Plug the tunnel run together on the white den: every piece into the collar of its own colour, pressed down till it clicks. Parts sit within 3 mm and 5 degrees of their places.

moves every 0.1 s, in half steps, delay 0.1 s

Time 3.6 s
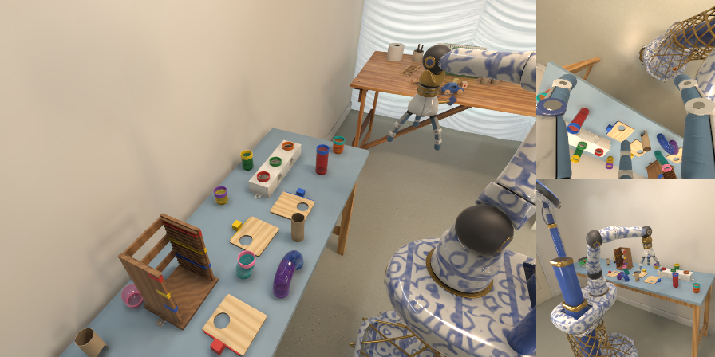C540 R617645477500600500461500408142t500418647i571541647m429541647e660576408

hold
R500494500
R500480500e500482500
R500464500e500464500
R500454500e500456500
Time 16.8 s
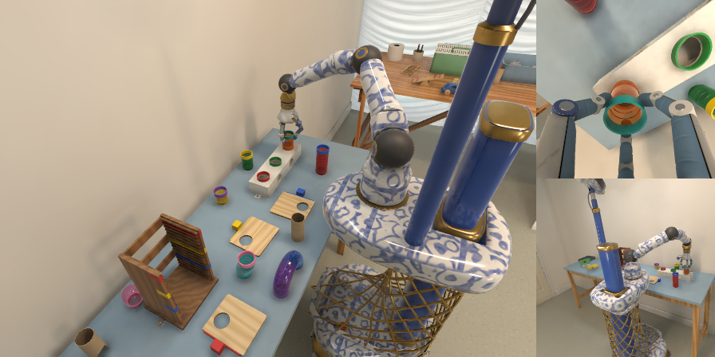C540 R515693555500600500400500505043t500470646i525514645m474516645e579596517

Ri501500500m499500500
Rt500499500i501501500m499501500
Rt500499500i501500500m499501500
R502496499t500498500i501501500m498501500
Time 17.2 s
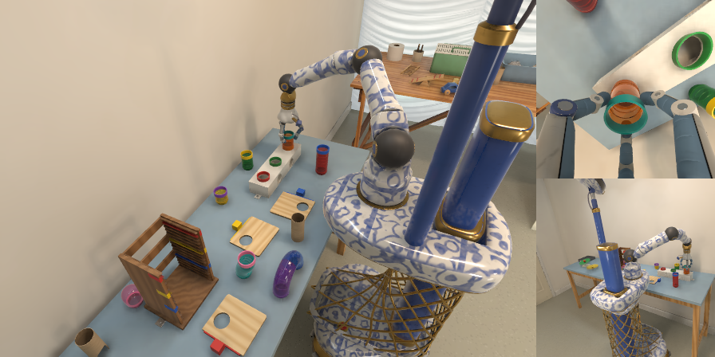C540 R516693555500600500400500505049t500468646i528516646m472518646e579596517

R500476500t500491500i508505500m492503500
R496456499i509506500
R479440493500508500500i510506500
R457434485499514498500i504502501m497501501
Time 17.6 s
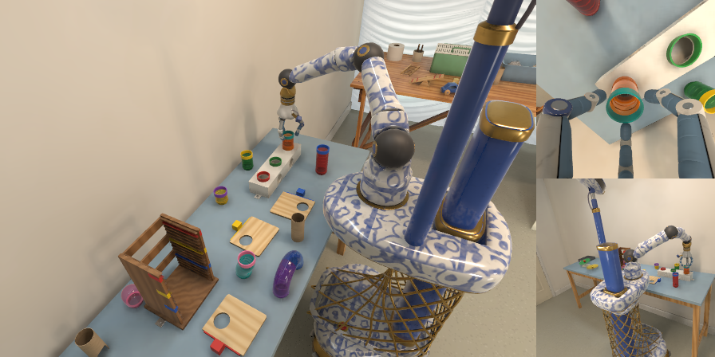C540 R515686555500600500400500506064t500460646i535520646m466520646e580594516

R432446477499520498500t500499501i500500501
R415470471500522500500
R408492467500524500500
R408506465500526500500
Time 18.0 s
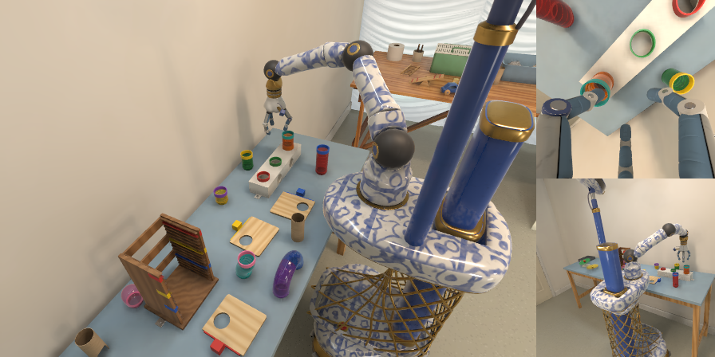C540 R499677550500600500402500521068t500458647i537521647m464521647e570591513

R408518465500526500500
R409526469500524500500e425544491
R414532472500522500500e429552490
R424538473501518502500
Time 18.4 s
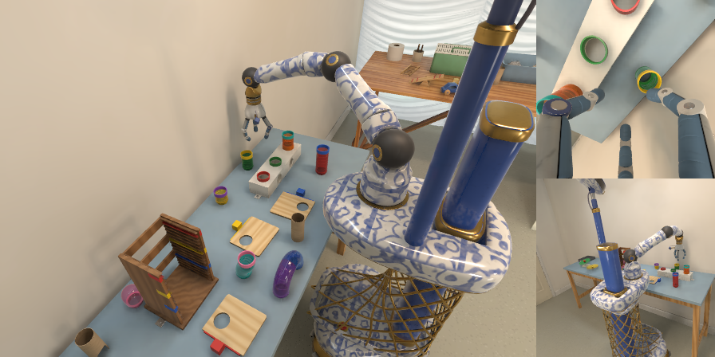C540 R479681543501600500408501539068t500458647i536521647m464521647e553598511

R445542480502512501500
R466540489502506501500
R484532494
R496520499
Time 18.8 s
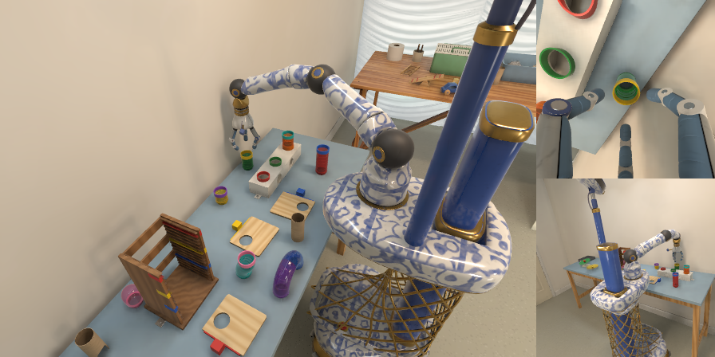C540 R469689539501600500411501546068t500458647i536521647m464521647e542607509

R500510500
hold
hold
R502498501
R502502501
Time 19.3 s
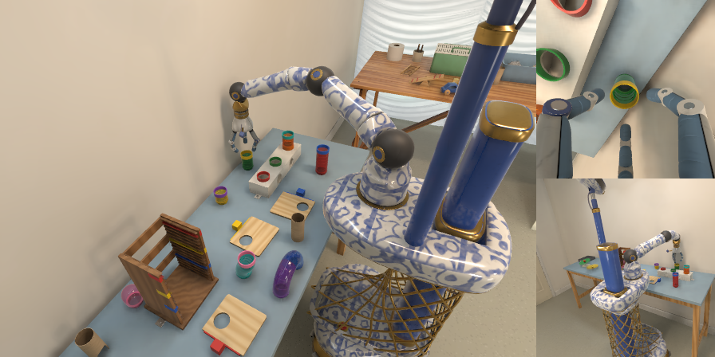C540 R468691539500600500411500546068t500458647i536521647m464521647e541609509

R502516501
R503534503498500501500
R503546503
R502550501
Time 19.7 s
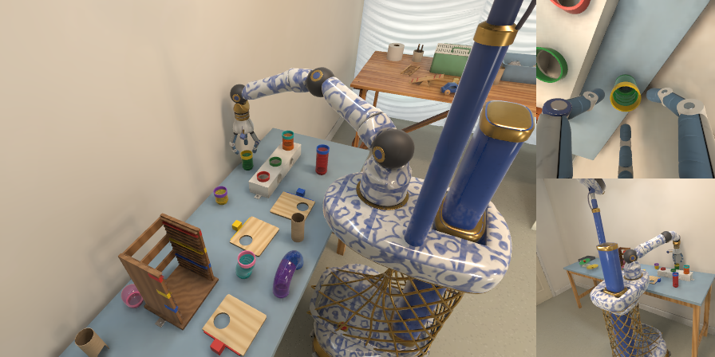C540 R469695539500600500411500546068t500458647i536521647m464521647e541611509

R500542500
R499530498
R500518500
R500508500
